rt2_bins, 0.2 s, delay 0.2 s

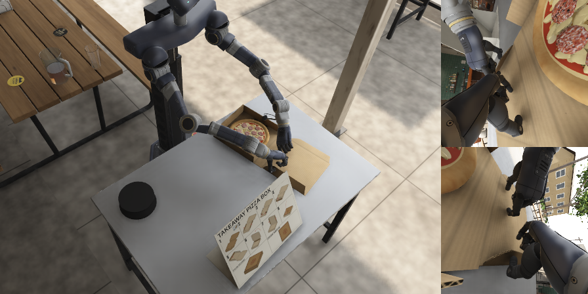R 751 -50 869, 51 -8 -86, 31 95 10, 25, tips 13 20 105, 16 76 108, 6 44 74, -10 40 66, -21 39 60. L 707 80 856, 48 19 -86, -37 93 0, 38, tips 12 -9 113, 15 -80 113, 6 -44 74, -10 -40 66, -21 -39 60. Base. Camera 1209 -1069 2389, -39 48 -79, 74 67 4

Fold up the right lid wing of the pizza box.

0 128 115 137 128 128 128 197 129 127 128 128 128 128 128 128 128 128 128 128 128 128 128 128 128 128 128 128 128 157 129 127 127 129 127 128 128 128 128 128 128 128 128 128 128 128 128 128
